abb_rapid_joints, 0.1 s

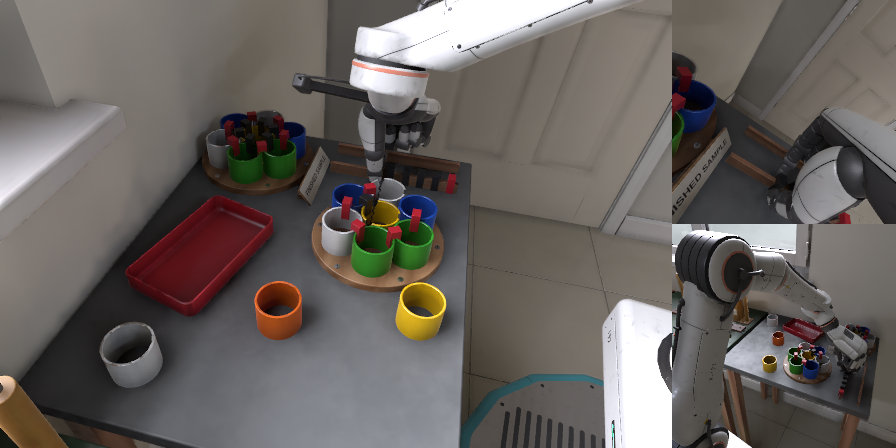R joints 4 16 108 -67 69 89, 591 -177 25, 0 -6 -100, 10 -99 6, 6, tips 22 47 176, 23 85 178, 10 64 89, -15 61 80, -31 59 73. Torso joints 309. Base. Camera 432 476 493, 25 -70 -67, -93 -37 5
MoveAbsJ [3.6,16.1,108.3,-67.3,69.5,88.6], vmax, fine, tool0;
g_MoveTo 6.3;
Set_thumb [22.2,46.8,176.2];
Set_index [23.5,85.1,177.9];
Set_middle [9.6,63.7,88.9];
Set_ring [-14.7,60.9,79.8];
Set_little [-31.2,59.3,72.8];
Set_torso [308.6];
Set_base [0.0,0.0,0.0];

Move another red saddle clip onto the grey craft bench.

MoveAbsJ [3.7,15.8,108.1,-67.2,69.9,88.0], vmax, fine, tool0;
g_MoveTo 10.9;
Set_thumb [21.2,42.8,176.2];
Set_index [21.5,90.1,177.9];
Set_middle [8.6,61.7,98.9];
Set_ring [-14.7,58.9,84.8];
Set_little [-30.2,56.3,79.8];
Set_base [-0.1,0.0,0.0];
